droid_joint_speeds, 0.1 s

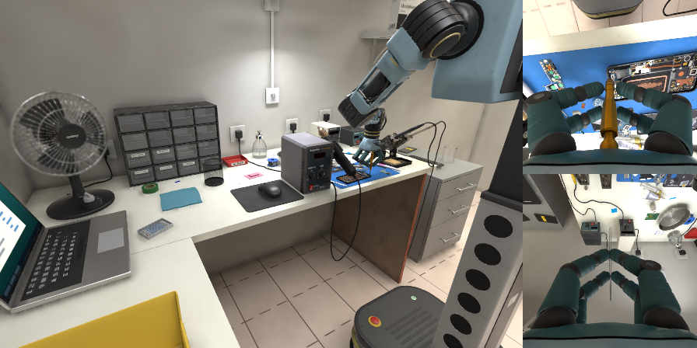R joints 117 68 -101 133 75 -78 -23, 473 -220 1169, 57 0 -82, 0 100 0, 0, tips 19 -7 130, 19 6 130, -19 9 130, -19 -7 131. L joints 43 2 -77 68 -137 81 146, 413 -39 788, 0 0 -100, 14 99 0, 12, tips 19 14 109, 19 -14 109, -19 -14 109, -19 15 109. Torso joints 785. Base. Camera -331 857 1214, 82 -42 -39, -46 -89 -2

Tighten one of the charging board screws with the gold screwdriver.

[0.00, 0.00, 0.00, 0.00, 0.00, 0.00, 0.00, 1.00, 0.000, 0.000, 0.000, 0.000, 0.000, 0.000, 0.000, 0.000, 0.000, 0.000, 0.000, 0.000, 0.00, 0.00, 0.00, 0.00, 0.00, 0.00, 0.00, 0.92, 0.000, -0.032, 0.000, 0.000, 0.033, 0.001, 0.000, 0.029, -0.001, 0.000, -0.029, -0.001, 0.000, 0.000, 0.000, 0.00]
